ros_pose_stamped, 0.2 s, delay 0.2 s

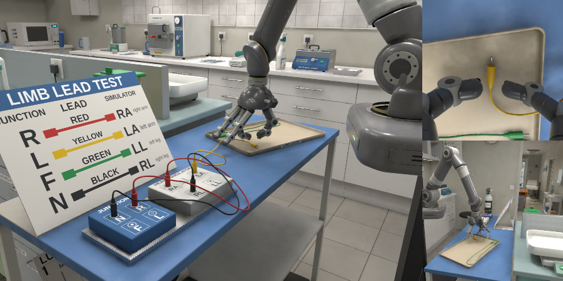R 420 -249 37, 1 1 -100, 79 62 1, 22, tips 0 -24 158, 30 122 159, 0 21 160, -30 125 157. Base. Camera 299 857 409, 22 -92 -33, -97 -24 1
pose: {position: {x: 0.4195, y: -0.2491, z: 0.0369}, orientation: {x: 0.438, y: 0.899, z: 0.005, w: 0.003}}
gripper: {position: 0.0220}
thumb: {thumb_x: 0.0000, thumb_y: -0.0241, thumb_z: 0.1579}
index: {index_x: 0.0303, index_y: 0.1220, index_z: 0.1594}
middle: {middle_x: 0.0000, middle_y: 0.0212, middle_z: 0.1596}
ring: {ring_x: -0.0303, ring_y: 0.1248, ring_z: 0.1567}
base: {forward: 0.0000, left: 0.0000, turn_left: 0.000}

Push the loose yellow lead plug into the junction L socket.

pose: {position: {x: 0.4184, y: -0.2494, z: 0.0217}, orientation: {x: 0.438, y: 0.899, z: 0.005, w: 0.003}}
gripper: {position: 0.0224}
thumb: {thumb_x: 0.0000, thumb_y: -0.0243, thumb_z: 0.1577}
index: {index_x: 0.0303, index_y: 0.1253, index_z: 0.1562}
middle: {middle_x: 0.0000, middle_y: 0.0215, middle_z: 0.1597}
ring: {ring_x: -0.0303, ring_y: 0.1252, ring_z: 0.1561}
